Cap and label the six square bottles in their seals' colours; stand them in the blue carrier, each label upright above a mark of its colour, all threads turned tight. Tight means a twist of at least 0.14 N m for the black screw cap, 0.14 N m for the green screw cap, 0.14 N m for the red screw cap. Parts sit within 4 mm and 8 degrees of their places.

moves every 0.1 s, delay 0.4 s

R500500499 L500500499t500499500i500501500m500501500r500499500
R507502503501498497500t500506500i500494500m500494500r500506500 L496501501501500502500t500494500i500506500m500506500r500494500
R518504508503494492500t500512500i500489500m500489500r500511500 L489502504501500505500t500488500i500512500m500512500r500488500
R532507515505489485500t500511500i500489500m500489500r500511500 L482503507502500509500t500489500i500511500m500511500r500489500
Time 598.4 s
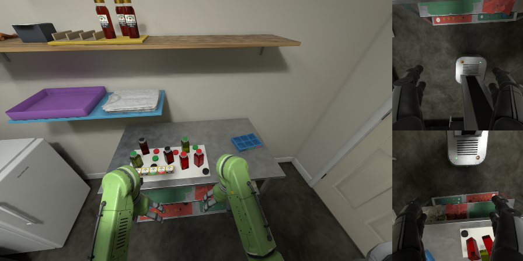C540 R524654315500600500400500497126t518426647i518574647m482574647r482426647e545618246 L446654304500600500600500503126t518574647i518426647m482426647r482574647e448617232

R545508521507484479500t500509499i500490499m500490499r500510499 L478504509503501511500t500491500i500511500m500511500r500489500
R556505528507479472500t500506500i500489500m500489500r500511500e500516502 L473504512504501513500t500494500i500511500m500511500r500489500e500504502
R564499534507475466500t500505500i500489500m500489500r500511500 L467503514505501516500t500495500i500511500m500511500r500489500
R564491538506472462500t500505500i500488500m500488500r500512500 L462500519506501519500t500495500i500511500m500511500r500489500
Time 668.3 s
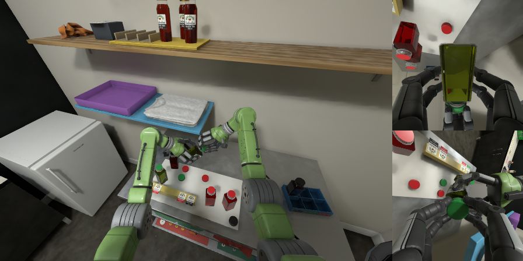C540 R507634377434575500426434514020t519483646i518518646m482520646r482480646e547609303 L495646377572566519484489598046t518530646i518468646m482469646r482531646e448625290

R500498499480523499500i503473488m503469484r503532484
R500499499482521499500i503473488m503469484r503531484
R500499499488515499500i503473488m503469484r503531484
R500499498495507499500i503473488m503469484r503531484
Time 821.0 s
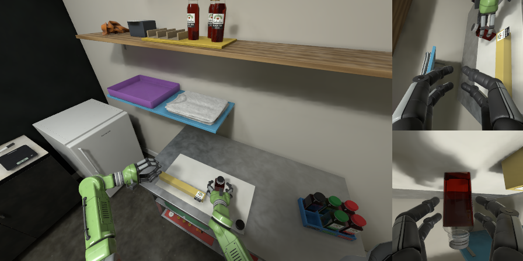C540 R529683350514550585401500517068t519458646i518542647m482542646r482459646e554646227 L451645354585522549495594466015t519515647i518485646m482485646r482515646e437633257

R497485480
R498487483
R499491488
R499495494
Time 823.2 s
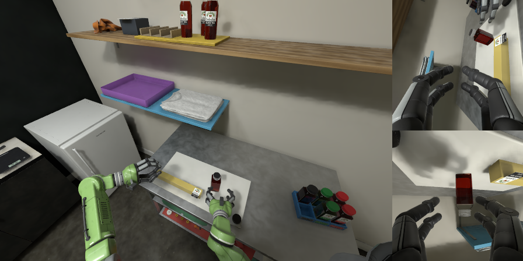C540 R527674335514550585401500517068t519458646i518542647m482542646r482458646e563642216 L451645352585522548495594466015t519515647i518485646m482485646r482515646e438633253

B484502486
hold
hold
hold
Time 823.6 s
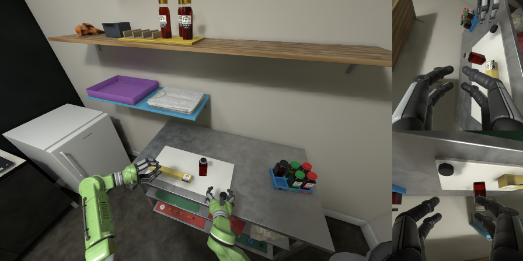C539 R527673339514549586401500516068t519458646i518542647m482542646r482458646e562642224 L451644356585521549495594467015t519515647i518485646m482485646r482515646e437633261

hold
hold
hold
hold
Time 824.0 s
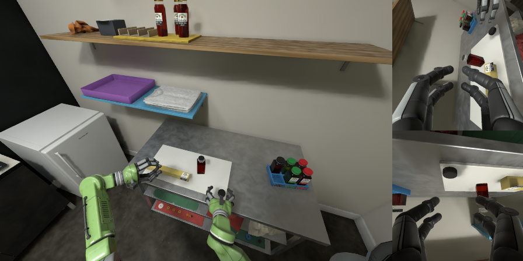C540 R527674336514550585401500517068t519458646i518542647m482542646r482458646e563642218 L451646354585522549495594466015t519515647i518485646m482485646r482515646e438633256

hold
hold
hold
R502502501495499499500t500505500i500495500m500495500r500505500 L506506498501501500500
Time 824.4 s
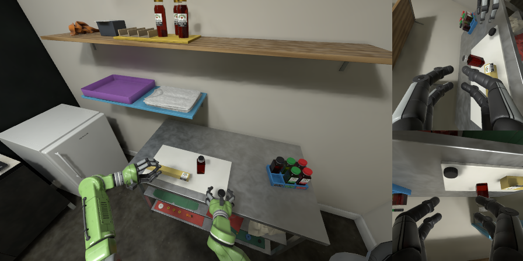C540 R527673337514549586401500516068t519458646i518542647m482542646r482458646e563642221 L451645354585521549495594467015t519515647i518485646m482485646r482515646e437633258

R503504503489498497500t500510500i500490500m500490500r500510500 L512514497502502500500
R505508508481497495500t500504500i500495500m500494500r500505500 L519523497503504500500
R506512512474495494500t500512498i500482497m500482497r500518497 L524531498504505500500
R507514516469491494500t500503500i500497500m500497500r500503500 L529537498504505499500
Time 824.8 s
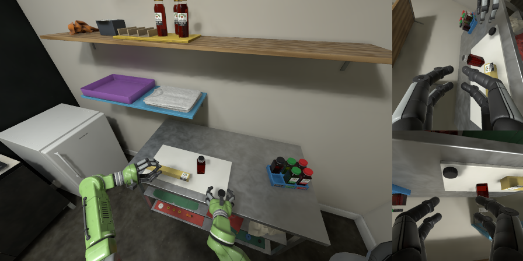C540 R527674337514550585401500516068t519459646i518542647m482542646r482459646e562642220 L451645354585522549495594467015t519515647i518485646m482485646r482515646e437633257

R507516517466488495500t500507499i500491499m500492499r500509499 L532541497505505499500
R507516517465487498500t500498501i500504501m500504501r500496501 L533541497506505499500
R508516516465486500500 L532540496506505499500
R508515515468486502500m500504501 L530538496505505499500
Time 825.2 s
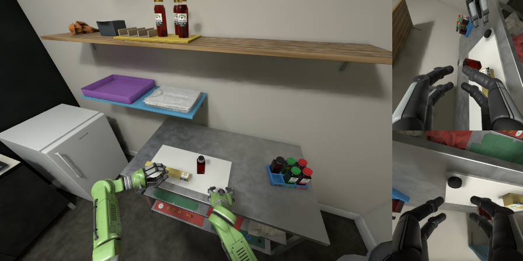C540 R529679341514572568401511509043t519470646i518528645m482528645r482472645e555643227 L460656354588519544494596471015t519515647i518485646m482485646r482515646e439636258

R508513514471487503500 L528535496505504499500
R506509511478490504500 L522527497504502499500
R504506507485493503500 L515519497503501499500
R502503501493496502500 L508509498
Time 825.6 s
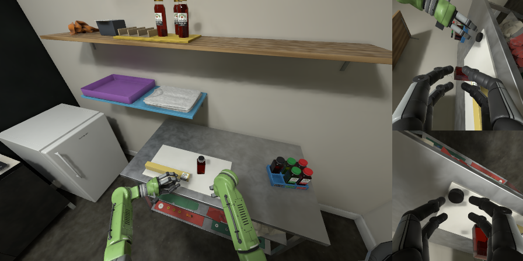C540 R532687347507596528402512483045t519470646i518530646m482530646r482470646e544642251 L473673352591514539494598480015t519515647i518485646m482485646r482515646e441640258

R501500499
R500499498500500500500
hold
hold
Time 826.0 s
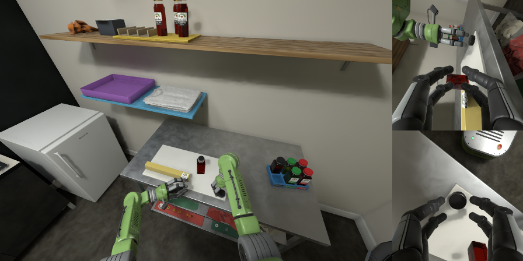C540 R534691350500600501405500468046t519469647i518531646m482531647r482469646e543636271 L482684351593510536495599485015t519515647i518485646m482485646r482515646e441642261

hold
hold
L501499499
hold
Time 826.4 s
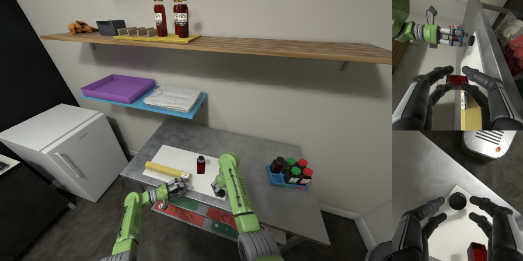C540 R534691350500600500405500467046t519469647i518531646m482531647r482469646e543635274 L482684351593510536495599485015t519515647i518485646m482485646r482515646e442642262

hold
hold
R500508499 L495507504
R500516498 L490514509
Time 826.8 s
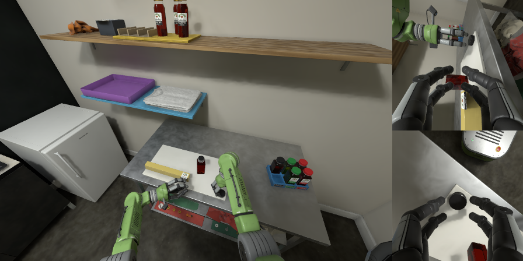C540 R534691350500600500405500467046t519469647i518531646m482531647r482469646e543635273 L482684351593510536495599485015t519515647i518485646m482485646r482515646e442642262

R500519498 L489516515
R500517499 L492514518500501501500
R500510499 L498507518
L502501515500500501500
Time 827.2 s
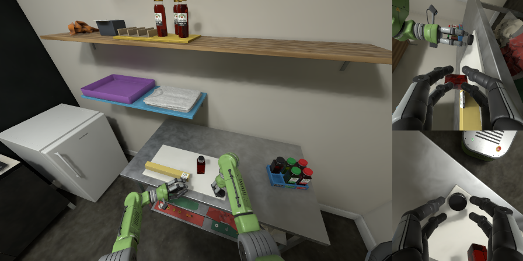C540 R534694350500600500405500467046t519469647i518531646m482531647r482469646e543636273 L480687353593510536496599485015t519515647i518485646m482485646r482515646e440642266

L503499507
L502499501
hold
hold
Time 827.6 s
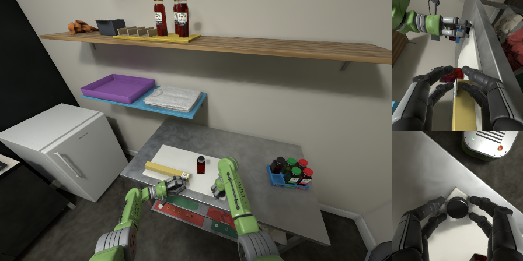C540 R534699349500600500405500467046t519469647i518531646m482531646r482469646e543637272 L479691360593510535495599485015t519515647i518485646m482485646r482515646e437639278

R500500500t500503500i500498500m500497500r500502500 Lt500497500i500502500m500502500r500498500
Rt500505500i500496500m500495500r500504500 Lt500495500i500504500m500504500r500496500
Rt500505500i500496500 Lt500494500i500504500m500504500r500495500
Rt500505500i500496500m500495500r500504500 Lt500495500i500505500m500505500r500495500
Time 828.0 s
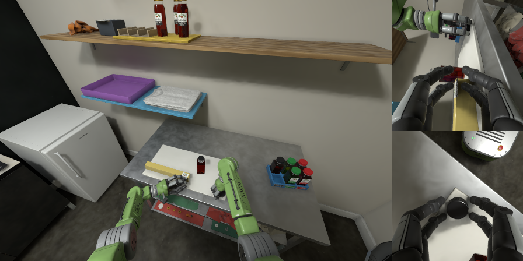C540 R534699349500600500405500467046t519469647i518531646m482531647r482469646e543637273 L479690361593510536495599485015t519515647i518485646m482485646r482515646e437638278

Rt500505500i500496500m500495500r500504500 Lt500495500i500505500m500505500r500495500
Rt500505500i500496500m500495500r500504500 Lt500495500i500505500m500505500r500495500
Rt500505500i500496500m500495500r500504500 Li500505500m500505500r500495500
Rt500505500i500496500m500495500r500504500 Lt500498499i500502499m500501499r500499499
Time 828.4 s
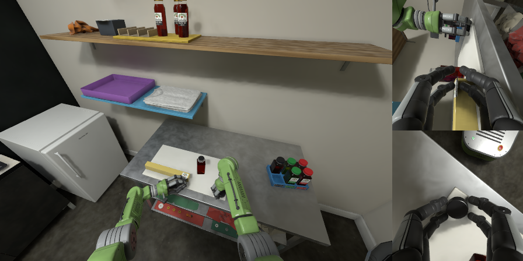C540 R534699350500600500405500467038t519474647i518527646m482528647r482473646e543637273 L479691361593510536495599485006t519510647i518488646m482488646r482511646e437638278

Rt499500500i500496500m500494500r500504500 Lt500495497i500508496m500507496r500493496
Rt500499500i500501500m500499500r500504501 Lt500496498i500505498m500504498r500496498
Rt500501499i500499500m500498499r500499500 Li500505498m500505498r500496498
Rt500509497i500491497m500489496r500508497
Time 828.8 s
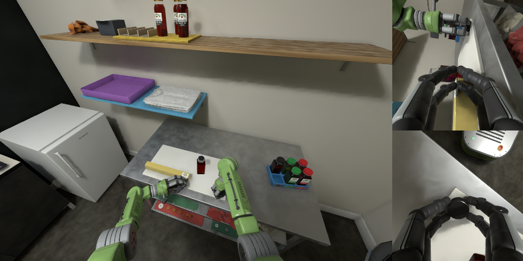C540 R534699350500600500405500467027t519480647i518523646m482524647r482478646e543637273 L479691361593510536495599485000t519506647i518492647m482492647r482507647e437638278

Rt500515495i500480493m500479492r500518493
Rt500518493i500474490m500473490r500524490
R500498499i500476490m500475490 L500498499
R500490499i500477491 L499493498i500504498
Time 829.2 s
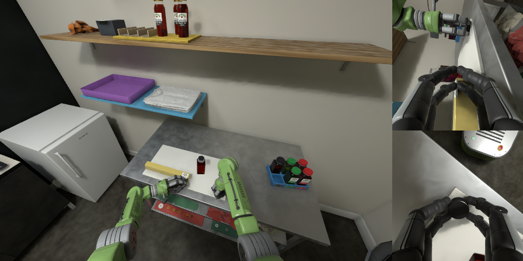C540 R534699350500600500405500467027t518480647i518523647m482524647r482479647e543637273 L479691361593510536495599485000t519505647i518492646m482493646r482506646e437638278

R500481499i500478491 L498486497501501500500
R500467499 L495479495504503502500
R500456499 L493473494508505504500t500497498
R498447502499498500500 L490468493511508506500
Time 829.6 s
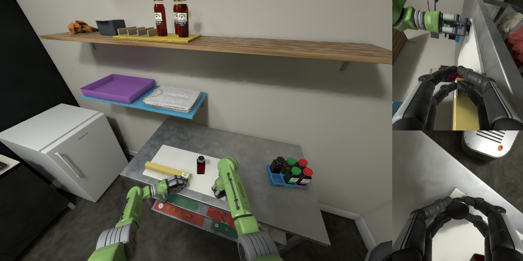C540 R534698349500600500405500467021t519483646i518520646m482521646r482481646e543637272 L479690361593510536495599485000t519505647i518492646m482493646r482506646e437638278

R495447506499494500500 L488465493513510507500
R483458519499481500500 L486462494515511508500
R471472533499468500500 L485460494516512508500
R463481541499460500500 L485459494516512509500
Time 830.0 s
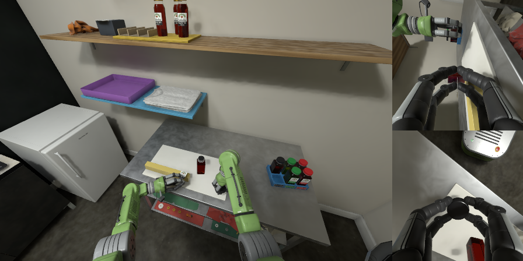C540 R534684350500600501406500467021t519483646i518520646m482521646r482481646e543634273 L477681359594512532490599493000t519505646i518492646m482493646r482506646e438639274

R462484542500458500500 L485459494516512509500
R462484542501458501500 L485459493516512509500t500498499
R463484540501459501500 L486460492516511510500
R465484538501461501500 L487462492515510509500
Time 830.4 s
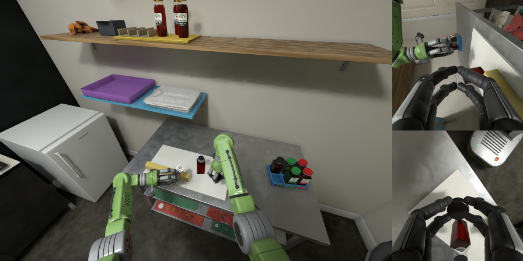C540 R525668360500600499421500439021t519483646i518520646m482521646r482481646e539625284 L471666357596518520478596516000t519505646i518492646m482493646r482506646e436636273

R468486534502464501500 L489467493513509508500
R475489527502472501500 L492474495510507506500i500503499
R484493518502481500500 L495482496507505504500
R493496508502490501500 L498490497504503502500
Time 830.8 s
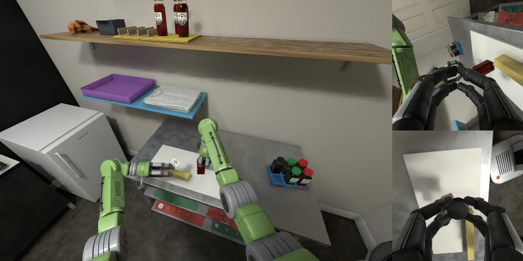C540 R510662377500600498469498405021t519483646i518520646m482521646r482481646e531614302 L464650353595529512469586541000t519505646i518493646m482493646r482506646e434632274

hold
L502498499500501500500
R501499499 L502499499
hold
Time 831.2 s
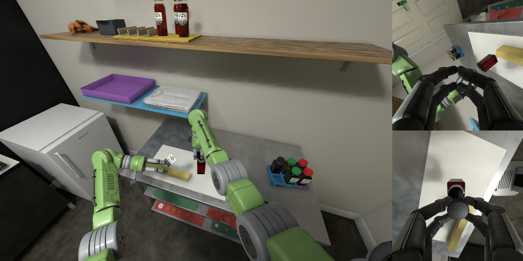C540 R500659387501600499505499400021t519483646i518520646m482521646r482481646e524601313 L461640351593535508467577554000t519505646i518492646m482493646r482506646e433628275

hold
hold
hold
R502499497 L501498498
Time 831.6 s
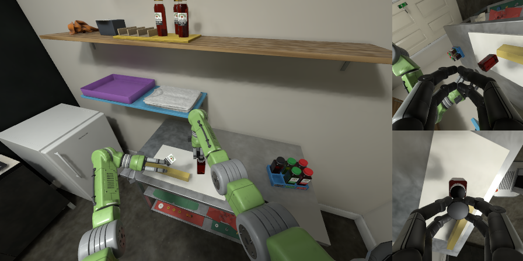C540 R500658388500600500506500400021t519483646i518520646m482521646r482481646e524601314 L461640352593535507467577555000t519505646i518492646m482493646r482506646e432627276

L502498498
hold
Rt499516493i501478491m501476491r501523490
hold
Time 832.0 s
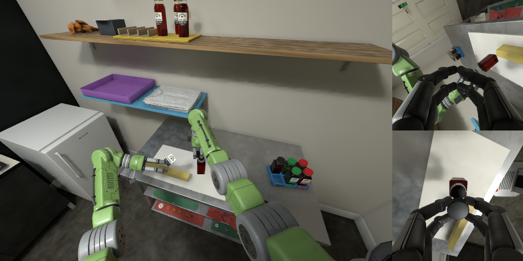C540 R500659388500600500506500400021t519483646i518520646m482521646r482481646e524601314 L461640351593535507467577555000t519505646i518492646m482493646r482506646e432627276

hold
R508505498
R515511499i501478491m501476491r501523491 L501499498
R516515499i501478491m501476491r501523491
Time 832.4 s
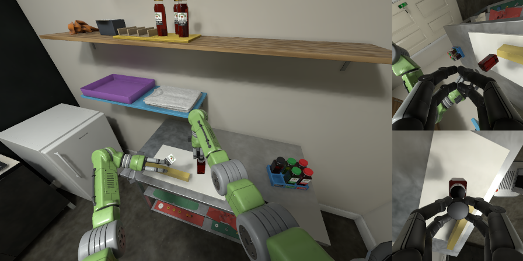C540 R500659387500600500506500400021t519483646i518520646m482521646r482481646e524601314 L461640351593535507467577555000t519505646i518492646m482493646r482506646e432627276

R512515499i501478491m501476491r501523491
R507514498i501478490m501476490r501523490
R503512498501502499500i501478491m501476490r501523490
R501508498501508499500i501478491m501476490r501523490
